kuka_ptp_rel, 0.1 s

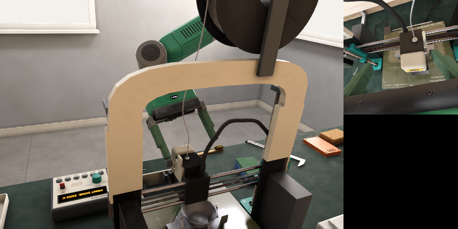R joints 8 80 116 77 -37 -80 -108, 556 -344 978, 73 17 -66, 13 -98 -12, 110. Torso joints 286. Camera 1001 -578 1274, -84 35 -41, 36 93 5

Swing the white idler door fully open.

PTP_REL {A1 -0.45, A2 0.47, A3 -0.46, A4 0.06, A5 -0.27, A6 0.08, A7 0.80}
